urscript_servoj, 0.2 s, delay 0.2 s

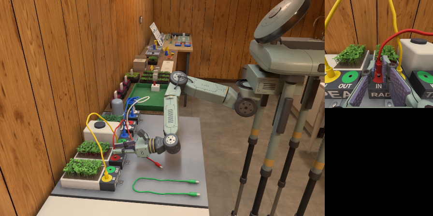R joints 12 104 -112 111 -161 89 116, 823 286 90, 98 0 -21, 0 -100 0, 14. Torso joints 619. Base. Camera 560 1157 751, 7 -89 -45, -100 -9 2
servoj([0.2128, 1.8185, -1.9570, 1.9459, -2.8119, 1.5615, 2.0245])
rq_move(224)
set_torso([0.619])
set_base([0.000, 0.000, 0.0000])

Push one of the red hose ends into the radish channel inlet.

servoj([0.1907, 1.8303, -2.0034, 1.9369, -2.8066, 1.5520, 2.0682])
rq_move(254)
